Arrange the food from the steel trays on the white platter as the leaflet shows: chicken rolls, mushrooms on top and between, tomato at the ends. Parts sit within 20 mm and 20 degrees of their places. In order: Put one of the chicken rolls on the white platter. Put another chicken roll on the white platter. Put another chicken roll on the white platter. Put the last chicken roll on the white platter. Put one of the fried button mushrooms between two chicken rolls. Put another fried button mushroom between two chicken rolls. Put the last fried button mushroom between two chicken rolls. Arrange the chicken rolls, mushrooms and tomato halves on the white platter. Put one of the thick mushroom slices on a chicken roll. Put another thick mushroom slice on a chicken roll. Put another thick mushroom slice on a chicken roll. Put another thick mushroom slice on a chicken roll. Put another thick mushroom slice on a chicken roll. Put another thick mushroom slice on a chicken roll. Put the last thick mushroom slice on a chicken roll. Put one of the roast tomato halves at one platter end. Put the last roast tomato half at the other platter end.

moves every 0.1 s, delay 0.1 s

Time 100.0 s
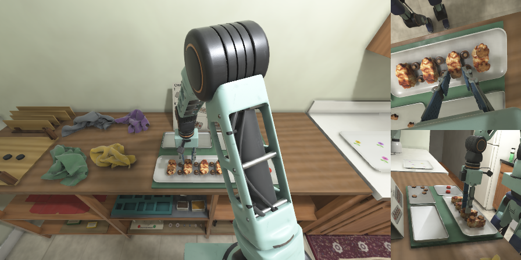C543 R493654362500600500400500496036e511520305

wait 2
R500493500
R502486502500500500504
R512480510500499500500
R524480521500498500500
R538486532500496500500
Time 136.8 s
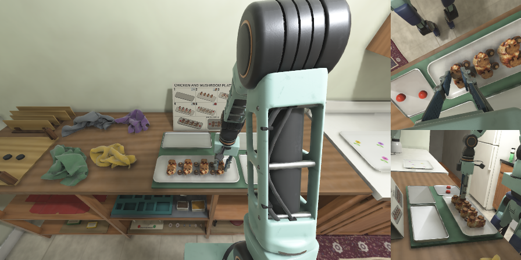C543 R533654353500600500402500519031e527514301

hold
hold
hold
R500493500
R502486501500500500507
R515481504500502500500
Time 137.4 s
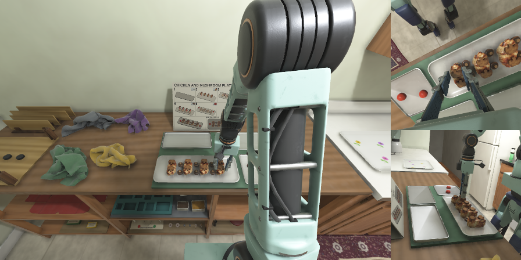C543 R533652353500600500402500519036e527513300

R531481508500504500500
R549486512500505500500
R561494514500507500500
R565505516500508500500
R561512515500508499500
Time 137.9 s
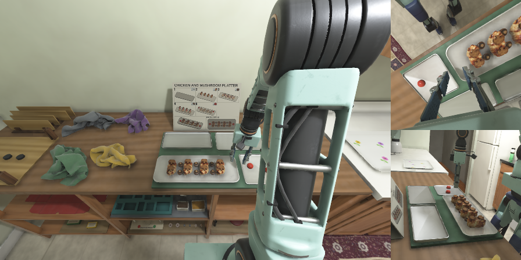C543 R556646358499600500404499528043e534512299

R543520510500505499500
R523524506500503499500
R508519503
R501509501
R500503499
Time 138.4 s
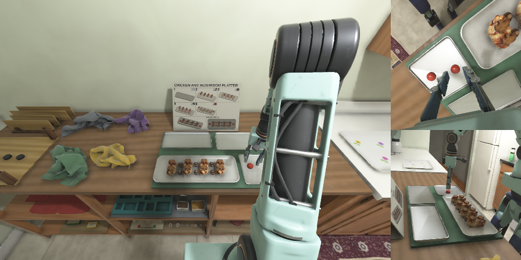C543 R572655362500600499406500535043e543520311

hold
hold
hold
R500508500
R500517500
R500518499
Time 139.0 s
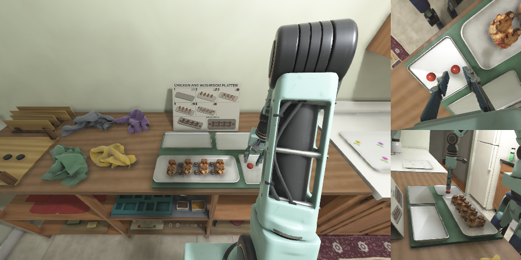C543 R572657362500600500406500535043e543521312

R501512499
R500507499
R500504500
hold
hold
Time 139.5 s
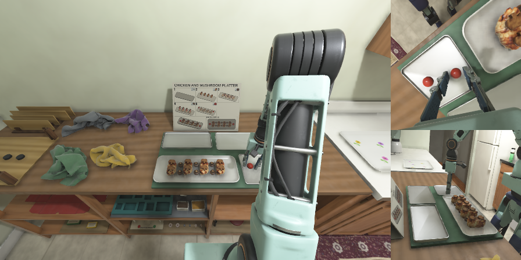C543 R572663362500600500406500535043e544524315

R500500500500500500484
hold
hold
hold
hold
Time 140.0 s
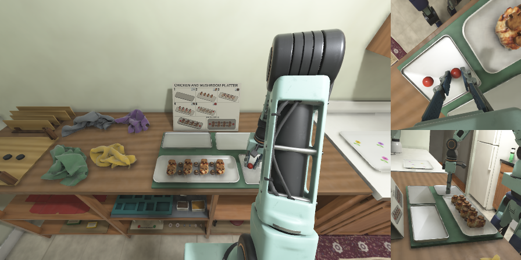C543 R572663362500600500406500535030e544524315

hold
R499492500
R498483500
R491471500500503500500
R479464499500508500500
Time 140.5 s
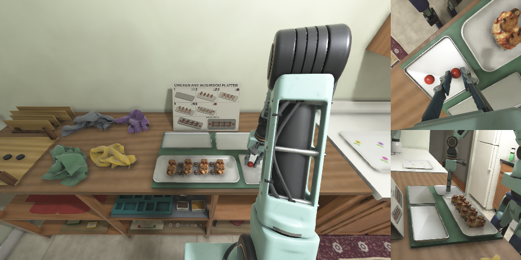C543 R571658362500600500406500535029e543522313

R459470498500513500500
R441482498500517500500
R432493498499521500500
R430498497499523500500e463497490
R430500497500524501500e464499491
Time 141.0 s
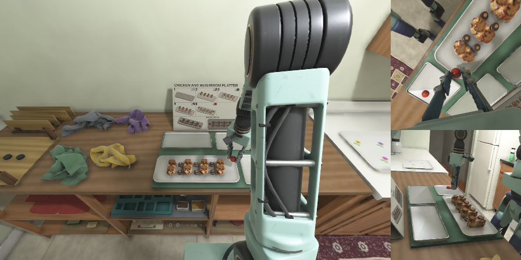C543 R544647361501600500421501561029e529514302

R430500497500525501500
R431501497500525501500
R431500497500526501500
R430500497500526501500
R431500497500524501500
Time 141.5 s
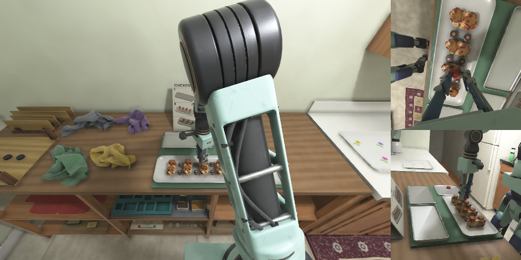C543 R506647360500600500458500591029e510515297

R431500497500523501500
R431501497500521501500
R433506497500518500500
R439511498500515500500
R458517499500509501500
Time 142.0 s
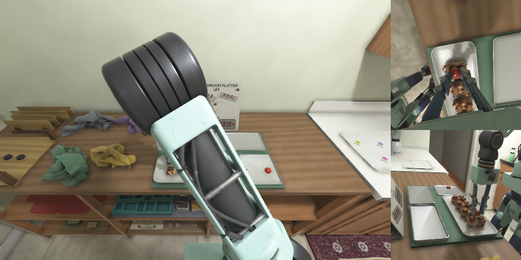C543 R470649358501600500495500600029e491522293

R478520499
R493513500
hold
hold
hold
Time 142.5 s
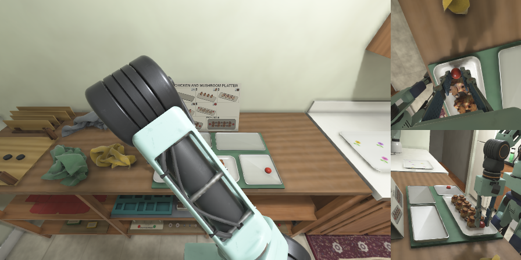C543 R460655358500600500500500600029e483529294

R501510500
R500520500
R500520500
R500513501
R500507500
